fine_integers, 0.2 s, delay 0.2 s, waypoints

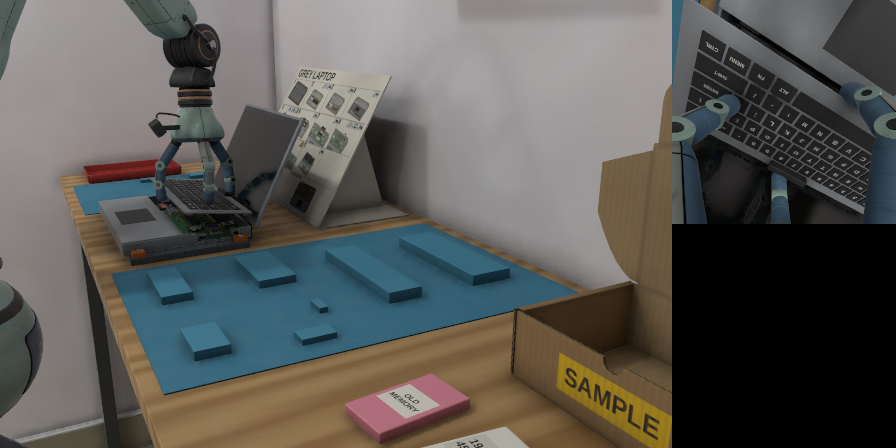R 338 138 72, -5 -12 -99, -2 99 -12, 110, tips 0 -54 148, 61 29 148, -61 28 147. Base. Camera 70 -1006 345, 41 87 -28, 90 -43 -2
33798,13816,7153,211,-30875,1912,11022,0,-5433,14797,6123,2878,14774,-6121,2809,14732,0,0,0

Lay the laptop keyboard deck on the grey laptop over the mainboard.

33779,13868,7052,212,-30914,1943,9611,0,-5435,14878,4171,2446,14954,-4122,2394,14914,-6,9,0
